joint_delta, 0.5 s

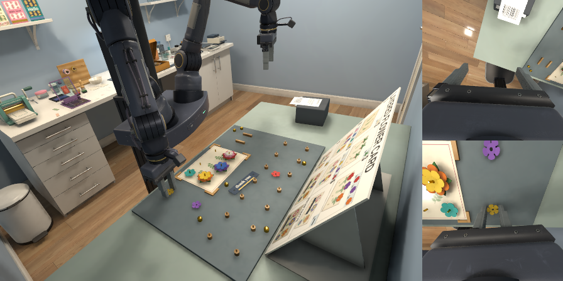R joints 20 20 -33 119 -4 29 -36, 275 -457 23, 0 0 -100, -18 -98 0, 26. L joints -22 24 -9 89 -17 73 19, 469 161 228, 0 0 -100, 0 -100 0, 110. Torso joints 503. Base. Camera 653 -888 522, -37 76 -53, 92 36 -13

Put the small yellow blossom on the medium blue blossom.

R337447449499440583753498 L500500500500500500500500 B500500500
